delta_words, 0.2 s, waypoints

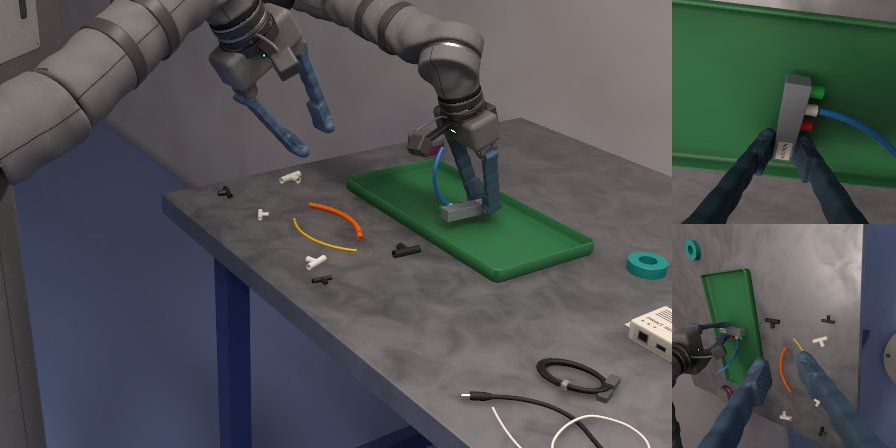R -23 378 1072, 43 84 34, -67 55 -51, 28. L 241 558 1295, 30 94 17, -48 -1 88, 18. Camera 1446, 1 42 91, 100 -3 0

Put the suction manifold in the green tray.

R left 1 down 1 near 1 ccw 1 L down 16 tipaway 0 close 18
